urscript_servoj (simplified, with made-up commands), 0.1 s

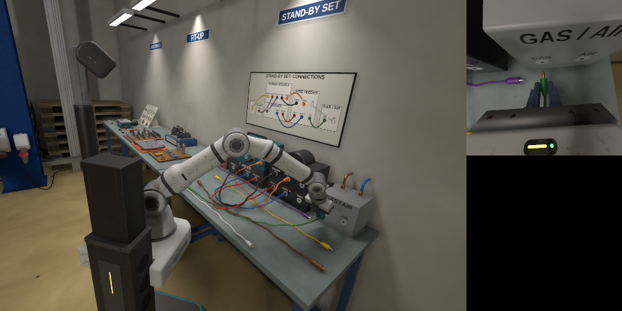R joints 76 46 74 27 41 -56, 304 -700 67, 38 -30 -88, -61 -79 1, 15. Torso joints 439. Base. Camera -637 -457 616, 93 19 -31, 23 -97 7
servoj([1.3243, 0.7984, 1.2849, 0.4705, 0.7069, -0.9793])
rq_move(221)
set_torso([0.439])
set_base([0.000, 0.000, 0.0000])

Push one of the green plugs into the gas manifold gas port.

servoj([1.3192, 0.8079, 1.2668, 0.4642, 0.7127, -0.9679])
rq_move(254)
set_base([0.000, 0.000, 0.0004])
